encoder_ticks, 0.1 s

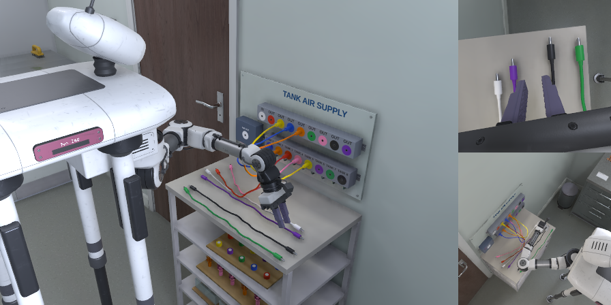R joints -43 82 93 127 -80 -68 -3, 609 -228 75, 7 -41 -91, -99 -14 -1, 22. Torso joints 658. Base. Camera -256 -932 924, 59 66 -47, 75 -66 0
1559,2984,3107,3498,1136,1274,2017,22,658,0,0,2048

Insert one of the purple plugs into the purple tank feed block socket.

1602,2968,3125,3426,1117,1284,2119,22,659,0,0,2048
